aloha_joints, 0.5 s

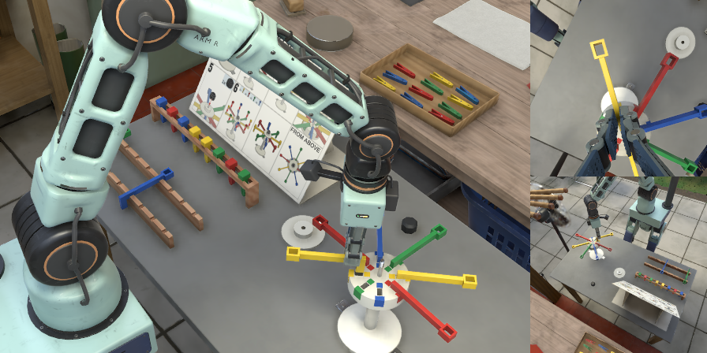R joints 8 20 -19 113 13 47 -173, 434 -161 222, 3 4 -100, 65 75 5, 6. Torso joints 393. Base. Camera -121 -688 1152, 41 57 -71, 82 -58 0
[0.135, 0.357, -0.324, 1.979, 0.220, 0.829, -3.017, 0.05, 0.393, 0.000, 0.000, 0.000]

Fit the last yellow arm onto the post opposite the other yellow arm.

[0.192, 0.389, -0.256, 1.997, 0.210, 0.772, -3.008, 0.00, 0.392, 0.000, 0.000, 0.000]
